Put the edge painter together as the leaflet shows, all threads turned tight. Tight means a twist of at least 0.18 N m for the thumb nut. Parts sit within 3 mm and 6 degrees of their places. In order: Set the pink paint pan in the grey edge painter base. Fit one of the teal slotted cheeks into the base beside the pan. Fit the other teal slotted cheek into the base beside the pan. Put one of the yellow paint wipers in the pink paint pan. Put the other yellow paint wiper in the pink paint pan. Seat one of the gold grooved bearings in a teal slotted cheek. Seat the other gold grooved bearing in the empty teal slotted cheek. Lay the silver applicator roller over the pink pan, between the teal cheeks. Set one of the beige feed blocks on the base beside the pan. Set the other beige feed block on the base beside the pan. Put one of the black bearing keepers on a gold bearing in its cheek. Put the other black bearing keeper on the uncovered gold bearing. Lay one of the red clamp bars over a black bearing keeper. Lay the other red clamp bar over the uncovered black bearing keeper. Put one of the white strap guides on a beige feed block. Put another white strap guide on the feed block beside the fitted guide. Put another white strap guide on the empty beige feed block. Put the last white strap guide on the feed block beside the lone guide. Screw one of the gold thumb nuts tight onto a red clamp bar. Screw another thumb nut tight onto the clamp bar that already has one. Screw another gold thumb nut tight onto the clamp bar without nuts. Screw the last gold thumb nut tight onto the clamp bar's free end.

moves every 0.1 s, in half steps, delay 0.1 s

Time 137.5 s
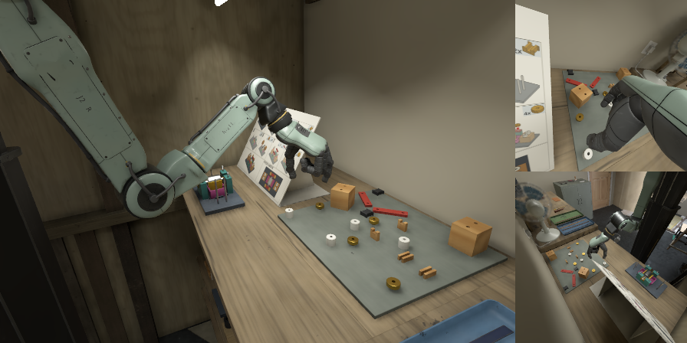C522 R534580431502598518592505462046t520512648i520600650m508553590r487549579e441560384

R599500440505528497500
R599500440506528496500
R599500442506530496500
R597500441506530496500
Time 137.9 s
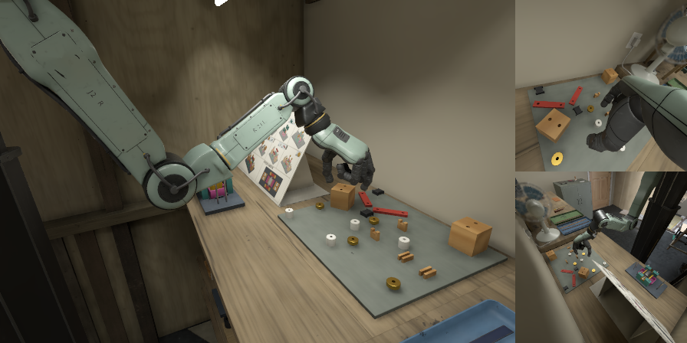C522 R557580418508597522582506444046t520512648i520600650m508553590r487549579e455555384

R599498440506528496500
R599500440506528496500
R597500441506528496500
R597502441506528494500
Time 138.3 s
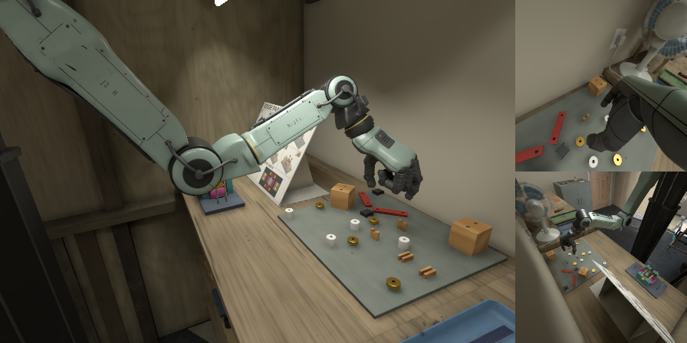C522 R576580406513596524570508429046t520512648i520600650m508553590r487549579e466549384

R596504443504528493500
R586508448504524495500
R575510455504522495500
R564518464502520494500
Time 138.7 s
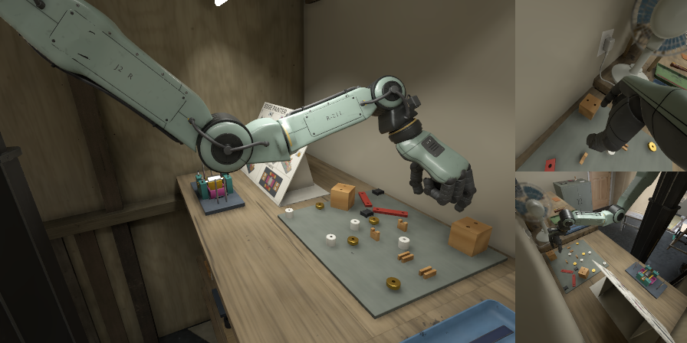C522 R599582392521594525553510416046t520512648i520600650m508553590r487549579e485534381

R552528470502516494500
R533532481501510496500
R514528494
R502518501
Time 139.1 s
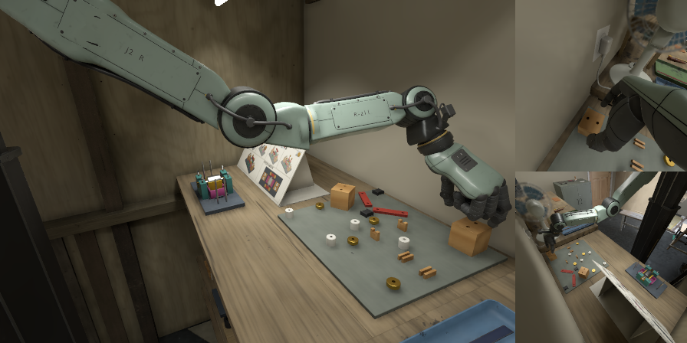C522 R609588386526593524545511411046t520512648i520600650m508553590r487549579e493525381

hold
R499502502
hold
hold
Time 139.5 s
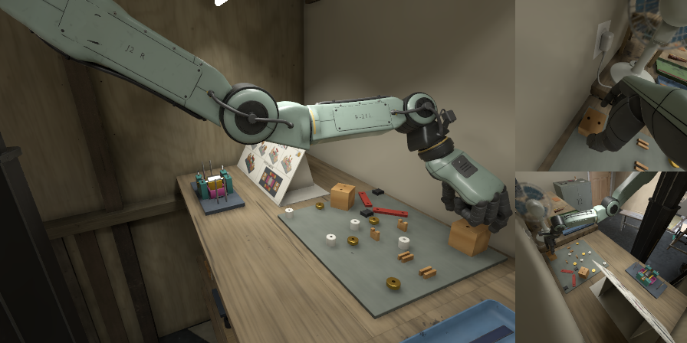C522 R609589386527593524545510411046t520512648i520600650m508553590r487549579e492525381

hold
hold
R500508500t500505500i500496500
R500520500t500507500i500494500
R500532500
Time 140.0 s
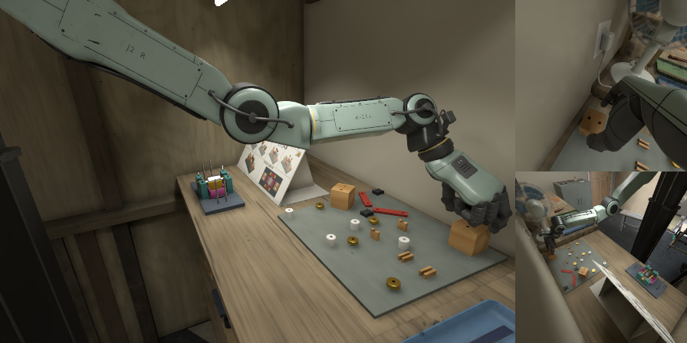C522 R609591386527593524545510411043t520514648i520598650m508553590r487549579e493524381

R500538500t500505500i500495500
R498530499t500504500i500495500
R500518500
Rt500503500i500496500
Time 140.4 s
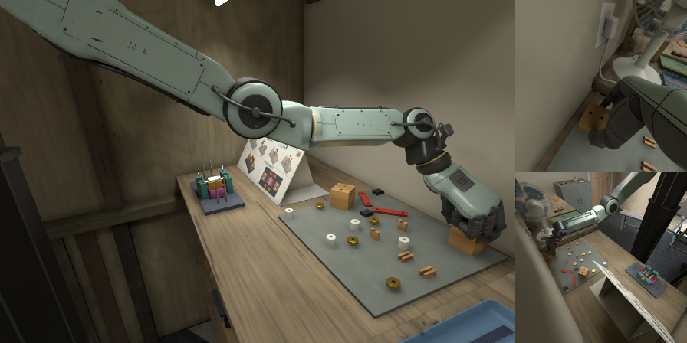C522 R609598386526593524545510411033t519520648i520592650m508553590r487549579e494522381

hold
Rt501512499i501489499m500500497r500500498
Rt502520497i502481497m500499496r500500496
Rt502522496i503479496
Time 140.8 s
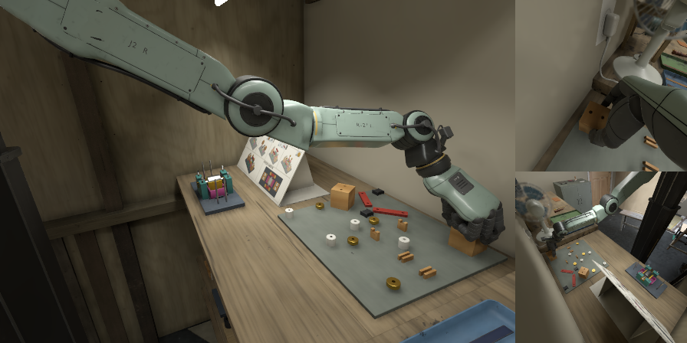C522 R609598386527593524545510411030t519522648i520590650m508552587r487549577e495522381

Rt502523495i503477495m500500496r500500497
Rm500500496r500500497
Rm500500496r500500497
Rm500500496r500501497
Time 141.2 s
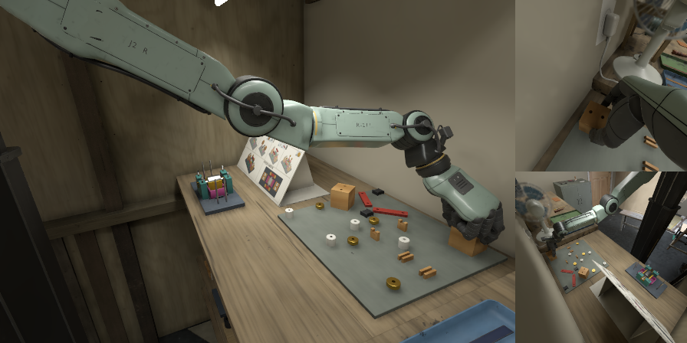C522 R609598386527593524545510411029t519523648i520590650m508552582r487549573e495522382

Rm500500496r500501497
R498498499
R498488499m500501497r500501497
R497476501500498500500
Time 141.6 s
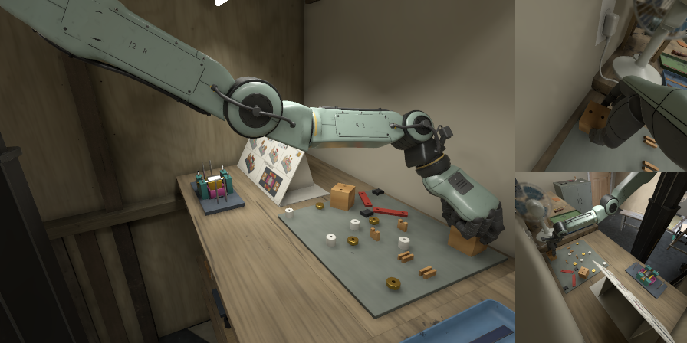C522 R609598386526593524545510411029t519523648i520590650m508552578r487550570e494523381

R486472506500492500500
R472476508500488500500i503476495m500501499r500501498
R468478509500486500500
R465478512500484500500
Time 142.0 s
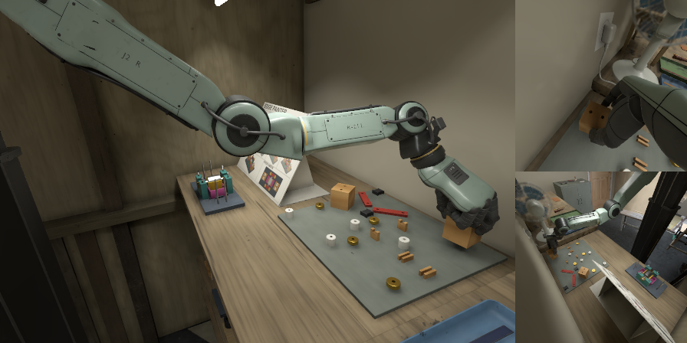C522 R604592388525593526552510415030t519523648i520590650m508554576r487551567e486533380

R455482515500478500500
R446484518500474500500
R439484520500472500500
R429484523502468501500
